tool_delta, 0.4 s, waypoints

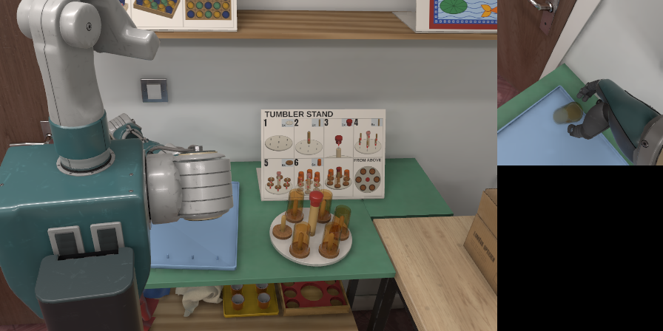R -380 863 1231, 2 100 -2, -30 2 96, 60, tips 15 9 125, 24 84 125, 6 85 125, -10 40 66, -21 39 59. Base. Camera 1867, 2 56 83, 100 -4 0

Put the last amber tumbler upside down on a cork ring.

R499502523500500500501t500500500i501499500m500499500r500500500l500500500 B500500500
